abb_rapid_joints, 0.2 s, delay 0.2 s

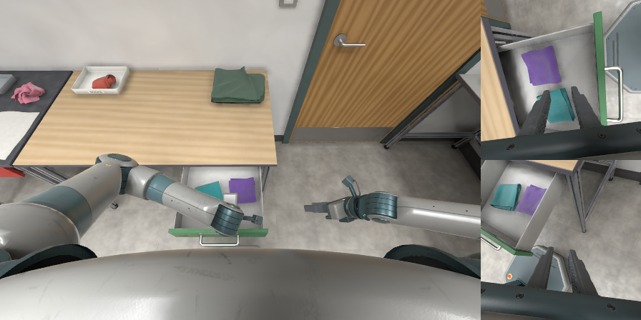R joints 27 72 -84 126 28 -33 57, 341 -276 860, 26 41 -87, 33 -89 -32, 30. L joints 45 19 -110 124 16 -98 22, 339 30 848, 37 -1 -93, -93 0 -37, 42. Torso joints 901. Base. Head 0 60. Camera 121 -2 1609, 50 0 -87, 0 -100 0
T_ROB_R: MoveAbsJ [26.8,71.9,-84.2,126.5,28.3,-33.0,57.4], vmax, fine, tool0;
T_ROB_R: g_MoveTo 30.4;
T_ROB_L: MoveAbsJ [45.3,18.9,-110.2,124.3,15.6,-98.0,22.4], vmax, fine, tool0;
T_ROB_L: g_MoveTo 41.8;
Set_torso [900.8];
Set_base [0.0,0.0,0.0];
Set_head [0.1,59.9];

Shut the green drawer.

T_ROB_L: MoveAbsJ [40.1,20.1,-115.9,129.5,6.6,-104.4,26.2], vmax, fine, tool0;
T_ROB_L: g_MoveTo 34.8;
Set_base [0.0,-0.1,0.0];
